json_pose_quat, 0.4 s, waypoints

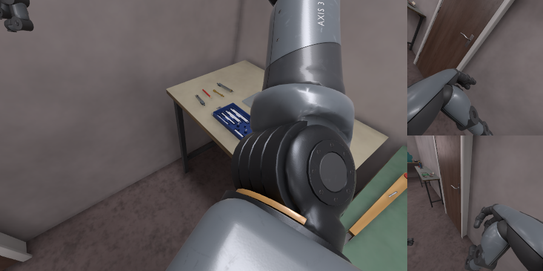R 562 -151 463, -12 48 -87, 97 26 1, 22, tips 17 20 107, 26 73 109, 6 44 75, -13 40 66. L 447 153 197, 53 -80 -29, -82 -57 7, 96, tips 17 13 122, 29 -106 123, 6 -107 125, -18 -107 121. Base. Head -55 47. Camera 95 -65 574, 39 -56 -73, -82 -57 0
{"right": {"position": [0.562, -0.151, 0.463], "rotation": [0.201, -0.586, -0.768, -0.162], "gripper": 0.022, "thumb": [0.017, 0.020, 0.107], "index": [0.026, 0.073, 0.109], "middle": [0.006, 0.044, 0.075], "ring": [-0.013, 0.040, 0.066]}, "left": {"position": [0.447, 0.153, 0.197], "rotation": [0.298, 0.722, -0.356, 0.514], "gripper": 0.096, "thumb": [0.017, 0.013, 0.122], "index": [0.029, -0.106, 0.123], "middle": [0.006, -0.107, 0.125], "ring": [-0.018, -0.107, 0.121]}, "base": [0.000, 0.000, 0.000], "head": [-0.959, 0.822]}

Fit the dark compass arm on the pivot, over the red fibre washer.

{"right": {"position": [0.564, -0.153, 0.463], "rotation": [0.201, -0.589, -0.766, -0.159], "gripper": 0.023}, "base": [-0.020, 0.000, -0.027]}
